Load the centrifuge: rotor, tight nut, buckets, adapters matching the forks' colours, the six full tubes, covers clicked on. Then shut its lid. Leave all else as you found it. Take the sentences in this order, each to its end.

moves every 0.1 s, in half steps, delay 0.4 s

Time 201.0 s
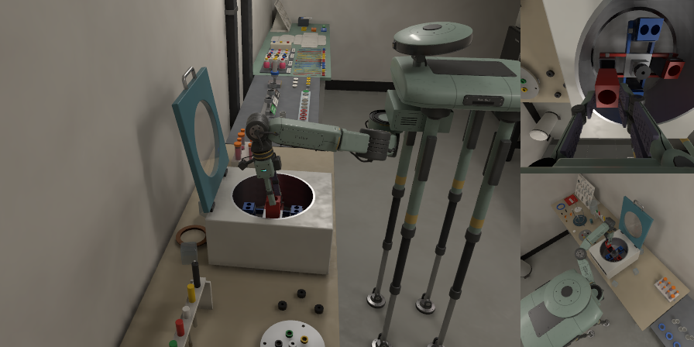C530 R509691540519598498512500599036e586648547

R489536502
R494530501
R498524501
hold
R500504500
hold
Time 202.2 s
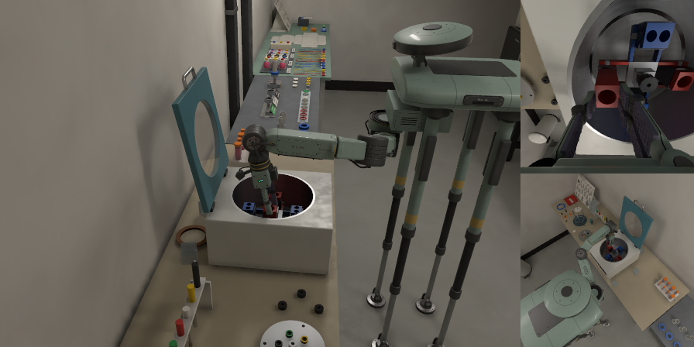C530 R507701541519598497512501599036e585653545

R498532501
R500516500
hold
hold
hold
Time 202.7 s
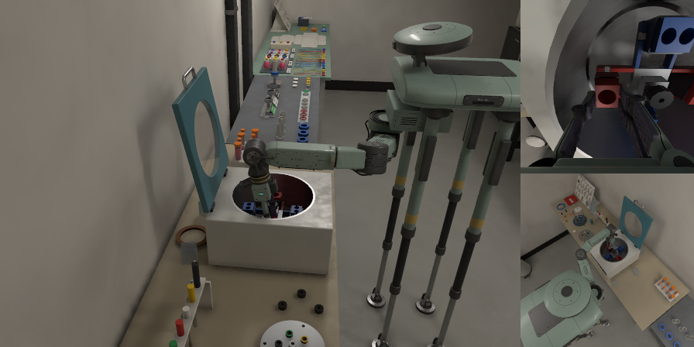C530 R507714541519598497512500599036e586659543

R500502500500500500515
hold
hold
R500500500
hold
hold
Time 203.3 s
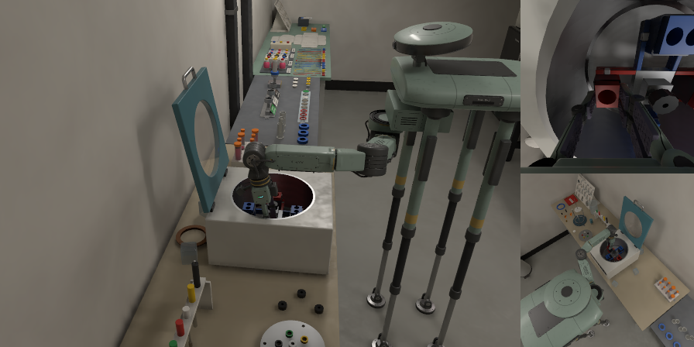C530 R507716541519598497512500599039e586659543

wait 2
R500478500
R499452503
R499426517500496500500
R495418535498490501500
R491432563497482502500
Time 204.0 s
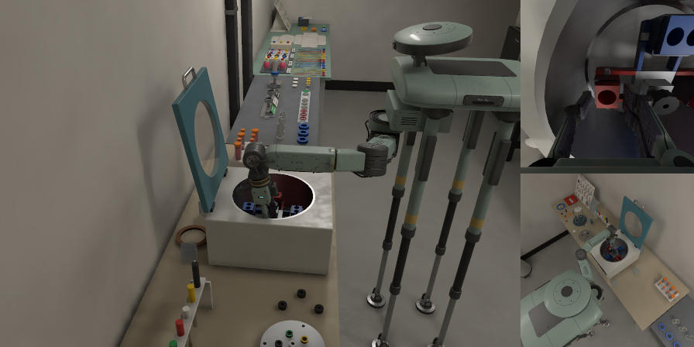C530 R507716541519598497512500599051e586659543

R488456586496474505482
R488476600496470505500
R487486603498470504500
R485490609498470504500
R485490609496468505500
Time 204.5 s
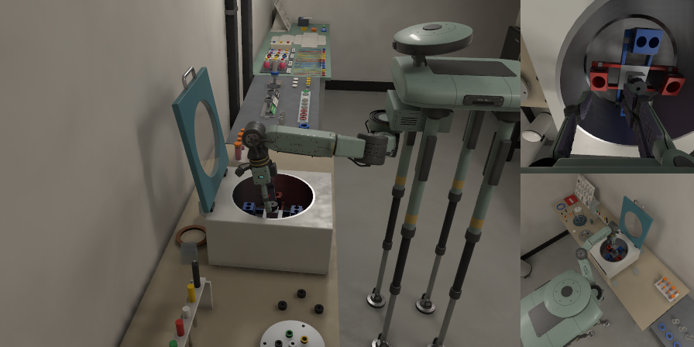C530 R506698551517598497502502600051e584649548

R484492607496468505500e468490521
R485492609498468504500e460504519
R485498609498468504500e457506521
R487500608498468504500e453514523
R486504606499468505500e454508528
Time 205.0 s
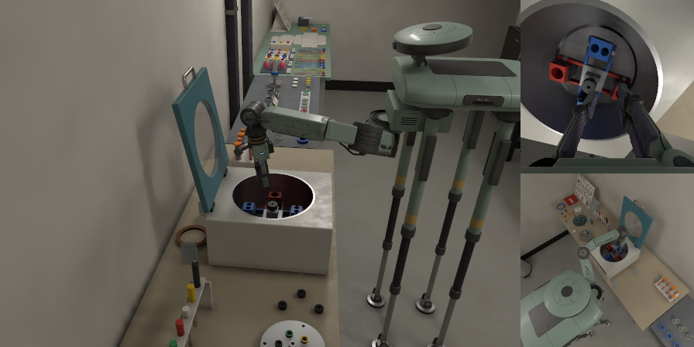C530 R502694578514599497475506597033e579644553

R484508607499468505500e452504533
R486510606498470504500e446514534
R488512605498470504500e446514539
R486512606500468504500e451500547
R485510604499468505500e451504550
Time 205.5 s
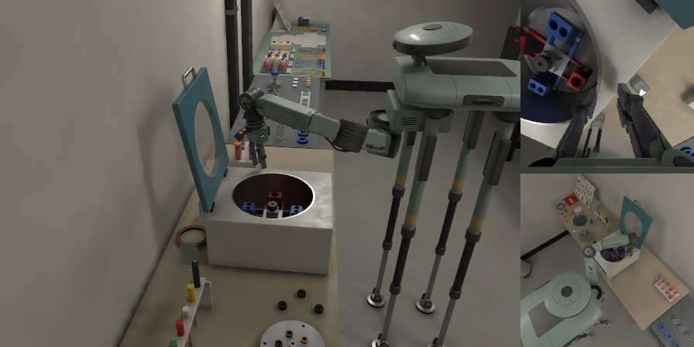C530 R499694607511599498448507585033e567645560

R486510606499468505500e445518552
R485514604500470504500e448514557
R486512606500470504500
R486510606500468504500
R488510605500468504500e456512570
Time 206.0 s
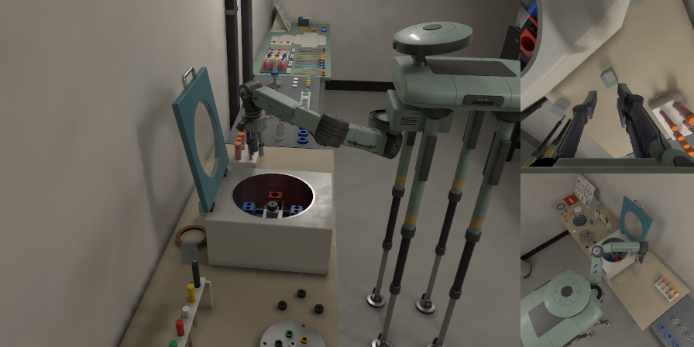C530 R496697635507600498426506567033e552648573

R486512606500468504500e453524574
R485514609500470504500e459518580
R485512609500468504500e468506587
R486514606500468504500
R487518599500470504500
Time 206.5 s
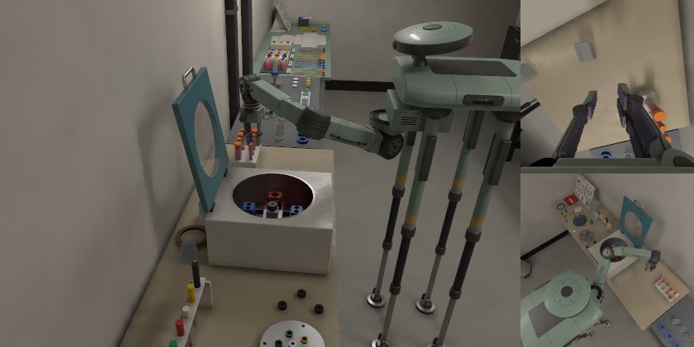C530 R492700662504600499410504544033e541650592

R489528576500478504500
R494534552500484504500
R495526526
R498514508
hold
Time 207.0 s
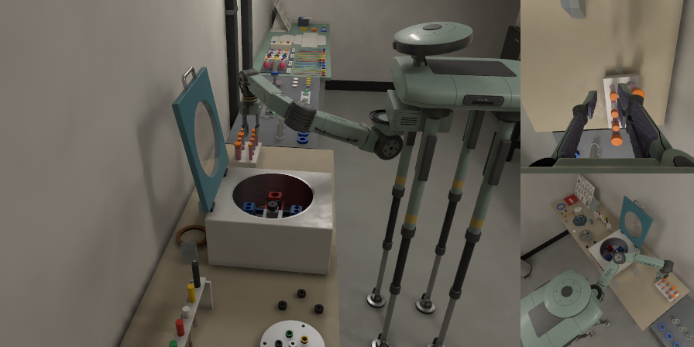C530 R489704690501600500402502518033e534652614

R501502497
hold
hold
hold
R499514498
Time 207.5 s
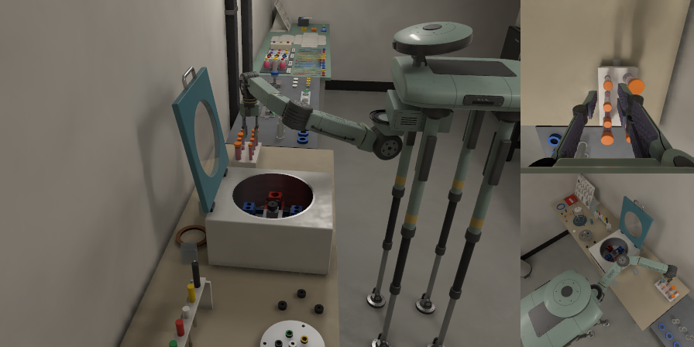C530 R488709695500600500401500513033e533654616

R496530498
R495542496
R498548497
R499544498
R500536500
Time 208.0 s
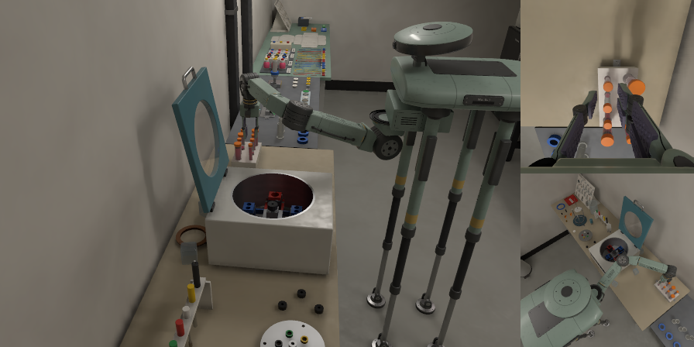C530 R488712694500600500401500513033e533655616

R500520500
hold
hold
R500498500500500500475
hold
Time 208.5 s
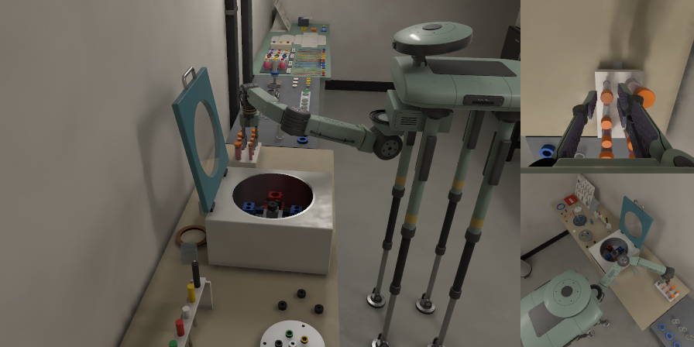C530 R488722694500600500401500513033e532659615

R500500500
hold
hold
hold
hold
hold
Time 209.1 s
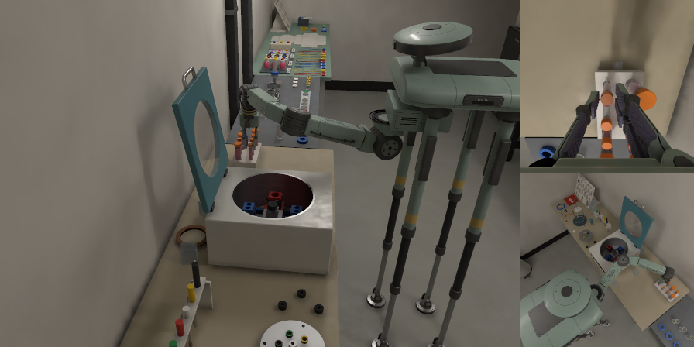C530 R488722694500600500401500513019e532659615

hold
hold
R500476500
R500448500
R500418500
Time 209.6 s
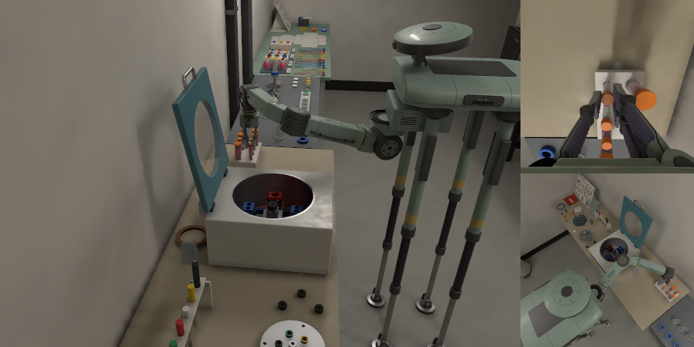C530 R488722694500600500401500513018e532659615

R501404495
R501408467500506500500
R504424432500512500500
R505446406500516500500
R504458397499518498500
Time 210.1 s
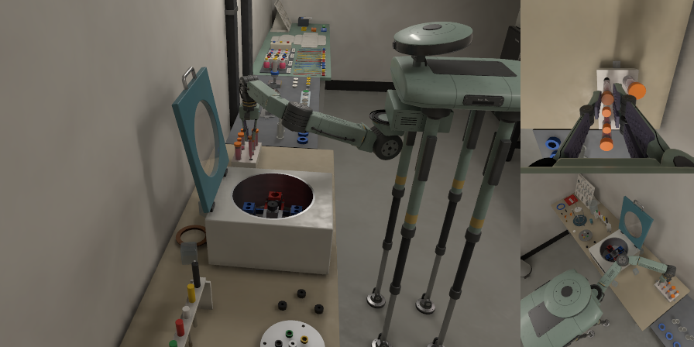C530 R488707693500600500401500513018e534653616

R504462397499520498500e526492422
R505460395499520498500
R506462392499520498500
R506460392499520498500
R505462395500520500500
